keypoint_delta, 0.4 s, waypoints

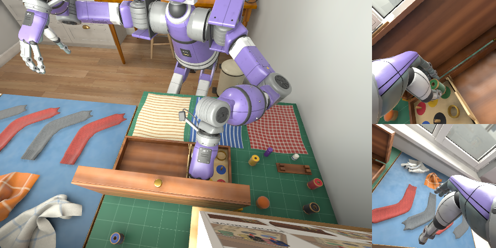R -443 341 515, 0 100 0, -36 0 -93, 96, tips 15 -12 123, 21 106 124, 4 106 125, -13 107 122. L 30 536 189, -2 100 0, 19 0 98, 20, tips 15 -28 124, 24 -63 125, 6 -64 125, -10 -43 56. Base. Camera 1379, 0 81 59, 100 0 0

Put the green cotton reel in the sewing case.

L500505500497500485503500515t503482495i498510497m500507497r500501500
